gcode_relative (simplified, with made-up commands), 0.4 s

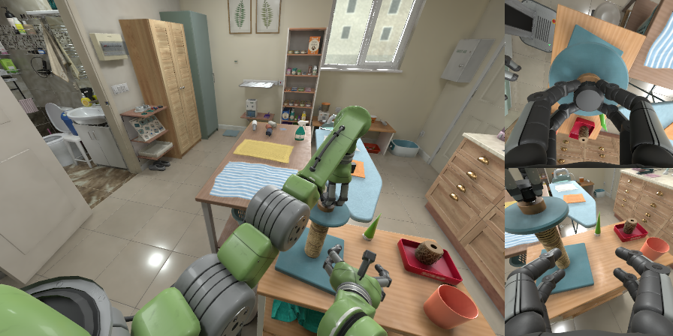R 459 -139 272, 83 -24 -50, -28 -96 0, 80, tips 19 -48 147, 18 48 146, -18 48 146, -18 -48 146. L 630 -58 332, 0 0 -100, 94 34 0, 21, tips 20 18 145, 18 -19 145, -18 -19 145, -18 18 146. Camera 119 28 755, 79 27 -56, 33 -95 0

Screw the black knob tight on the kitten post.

T1 G91 G1 X0.0 Y0.1 Z0.0
T2 G91 G1 X-0.3 Y-0.3 Z-0.7 A-0.1 B0.2 C-44.8 S6.3
